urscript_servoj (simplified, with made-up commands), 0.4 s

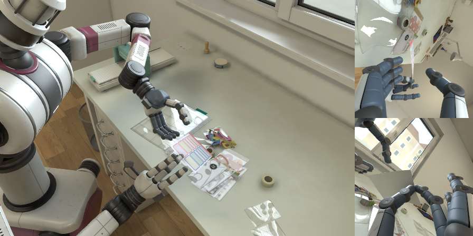R joints 60 39 106 110 -101 48 3, 628 -37 132, 69 51 51, 15 -79 60, 0, tips 0 -6 145, 23 78 145, 0 6 149, -23 78 145. L joints 107 56 89 140 23 55 97, 609 84 142, 73 -49 -47, 60 13 79, 50, tips 0 35 144, 23 -32 146, 0 -32 146, -23 -32 146. Torso joints 72. Camera 760 -662 835, -15 74 -65, 98 17 -3
right: servoj([1.0495, 0.6884, 1.8421, 1.9184, -1.7558, 0.8330, 0.0480])
right: rq_move(255)
right: set_thumb([0.000, -0.006, 0.145])
right: set_index([0.023, 0.078, 0.145])
right: set_middle([0.000, 0.006, 0.149])
right: set_ring([-0.023, 0.078, 0.145])
left: servoj([1.8630, 0.9841, 1.5449, 2.4470, 0.3987, 0.9535, 1.6884])
left: rq_move(154)
left: set_thumb([0.000, 0.035, 0.144])
left: set_index([0.023, -0.032, 0.146])
left: set_middle([0.000, -0.032, 0.146])
left: set_ring([-0.023, -0.032, 0.146])
set_torso([0.072])

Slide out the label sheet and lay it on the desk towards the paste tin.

right: servoj([1.0557, 0.6759, 1.8410, 1.9047, -1.7502, 0.8292, 0.0474])
right: set_thumb([0.000, 0.019, 0.130])
right: set_middle([0.000, -0.035, 0.119])
left: servoj([1.8311, 0.8955, 1.5474, 2.3783, 0.3405, 0.9727, 1.7318])
left: rq_move(150)
left: set_thumb([0.000, 0.036, 0.145])
left: set_index([0.023, -0.035, 0.147])
left: set_middle([0.000, -0.034, 0.146])
left: set_ring([-0.023, -0.034, 0.146])
